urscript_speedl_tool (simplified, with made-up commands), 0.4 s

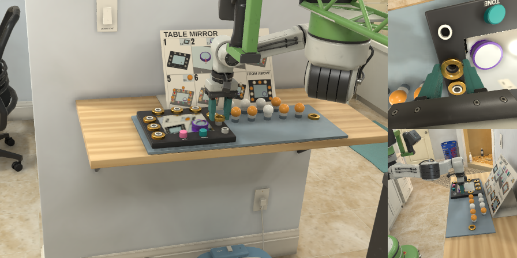R 119 668 1583, 0 100 0, -96 0 -29, 40. Base. Camera 730, 2 41 91, 100 -5 0

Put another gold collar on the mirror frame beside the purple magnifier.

speedl(in_tool([0.001, 0.000, 0.035, 0.00, 0.00, 0.00]), a=5)
rq_move(253)
set_base([0.000, 0.000, 0.000])
